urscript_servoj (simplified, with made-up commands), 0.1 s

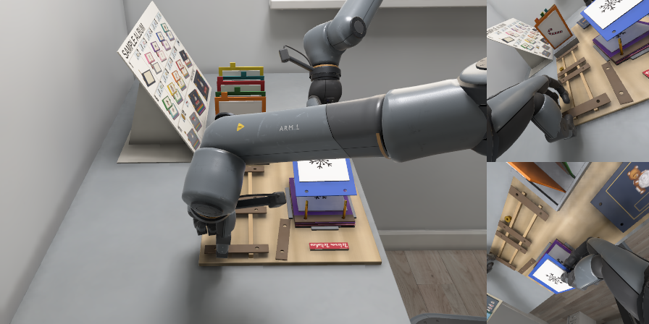R joints 75 66 -94 113 117 -35 125, 497 -38 107, -9 96 -25, 3 -25 -97, 0, tips 17 40 123, 24 56 124, 6 56 124, -13 42 57. L joints 68 46 -82 57 127 -50 -68, 667 200 32, 0 0 -100, -30 96 0, 11, tips 17 -27 108, 26 -66 109, 6 -44 75, -13 -41 66. Torso joints 671. Base. Camera 551 816 582, 10 -84 -53, -99 -11 -1
right: servoj([1.3098, 1.1479, -1.6452, 1.9714, 2.0343, -0.6167, 2.1797])
right: rq_move(255)
right: set_thumb([0.017, 0.040, 0.123])
right: set_index([0.024, 0.056, 0.124])
right: set_middle([0.006, 0.056, 0.124])
right: set_ring([-0.013, 0.042, 0.057])
left: servoj([1.1872, 0.8016, -1.4258, 0.9920, 2.2250, -0.8729, -1.1852])
left: rq_move(225)
left: set_thumb([0.017, -0.027, 0.108])
left: set_index([0.026, -0.066, 0.109])
left: set_middle([0.006, -0.044, 0.075])
left: set_ring([-0.013, -0.041, 0.066])
set_torso([0.671])
set_base([0.000, 0.000, 0.0000])

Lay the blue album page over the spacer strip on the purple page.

right: servoj([1.3090, 1.1475, -1.6447, 1.9705, 2.0350, -0.6169, 2.1784])
right: rq_move(254)
right: set_thumb([0.019, 0.057, 0.117])
right: set_index([0.023, 0.047, 0.121])
right: set_middle([0.006, 0.049, 0.121])
right: set_ring([-0.013, 0.041, 0.057])
left: servoj([1.1835, 0.7958, -1.4233, 0.9838, 2.2240, -0.8734, -1.1896])
left: set_thumb([0.017, -0.026, 0.108])
set_base([0.000, 0.000, 0.0004])
